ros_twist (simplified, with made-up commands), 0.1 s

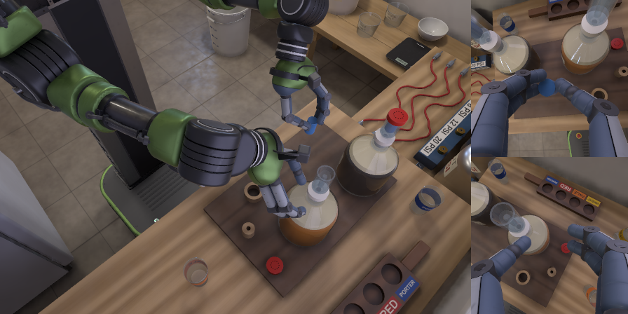R 666 24 294, 54 27 -80, 51 -86 5, 47, tips 0 -33 145, 12 31 146, -12 30 147. L 569 191 270, 58 5 -81, -22 -95 -22, 13, tips 0 15 144, 12 -12 144, -12 -18 146. Base. Camera 780 -231 853, -38 35 -86, 69 72 -1

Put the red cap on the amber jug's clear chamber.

right_twist: {linear: {x: 0.037, y: -0.095, z: -0.198}, angular: {x: -0.08, y: -0.12, z: 0.25}}
right_gripper: {position: 0.047}
right_thumb: {thumb_x: 0.000, thumb_y: 0.000, thumb_z: 0.000}
right_index: {index_x: 0.000, index_y: 0.000, index_z: 0.000}
right_middle: {middle_x: 0.000, middle_y: 0.000, middle_z: 0.000}
left_twist: {linear: {x: 0.129, y: -0.155, z: 0.127}, angular: {x: 0.01, y: 0.00, z: -0.26}}
left_gripper: {position: 0.000}
left_thumb: {thumb_x: 0.000, thumb_y: 0.000, thumb_z: 0.000}
left_index: {index_x: 0.000, index_y: 0.000, index_z: 0.000}
left_middle: {middle_x: 0.000, middle_y: 0.000, middle_z: 0.000}
cmd_vel: {linear: {x: 0.000, y: 0.000}, angular: {z: 0.00}}
